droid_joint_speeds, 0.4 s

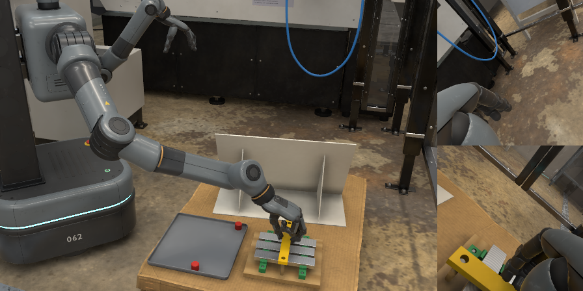R joints -1 59 -17 73 27 -35 56, 503 -645 224, 6 -4 -100, 78 -63 7, 18, tips 17 30 123, 25 64 124, 6 64 124, -14 42 57. L joints 28 22 -7 124 18 -111 25, 553 221 542, 0 0 -100, -100 0 0, 96, tips 17 13 122, 29 -106 123, 6 -107 125, -18 -107 121. Torso joints 141. Base. Camera -144 -1496 1000, 41 80 -43, 89 -45 1

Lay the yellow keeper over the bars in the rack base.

[0.01, -0.02, -0.01, -0.03, -0.01, 0.02, 0.00, 0.97, 0.000, 0.000, 0.000, 0.000, 0.000, 0.000, 0.000, 0.000, 0.000, 0.000, 0.000, 0.000, 0.00, 0.00, 0.00, 0.00, 0.00, 0.00, 0.00, 0.00, 0.000, 0.000, 0.000, 0.000, 0.000, 0.000, 0.000, 0.000, 0.000, 0.000, 0.000, 0.000, 0.000, 0.000, 0.000, 0.000]
